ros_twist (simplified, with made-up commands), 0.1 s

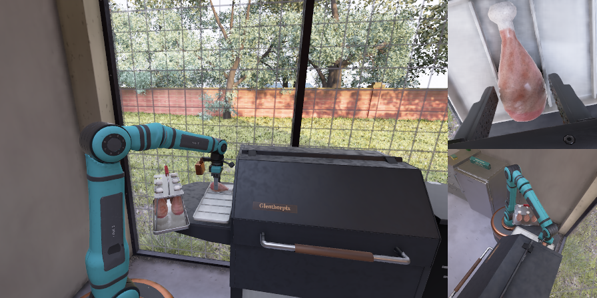R 535 345 889, 0 0 -100, -41 -91 0, 61. Base. Camera 303 -665 1380, 25 93 -26, 97 -26 1

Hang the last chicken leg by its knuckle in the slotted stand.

twist: {linear: {x: 0.009, y: 0.002, z: -0.015}, angular: {x: 0.00, y: 0.00, z: 0.00}}
gripper: {position: 0.061}
cmd_vel: {linear: {x: 0.000, y: 0.000}, angular: {z: 0.00}}
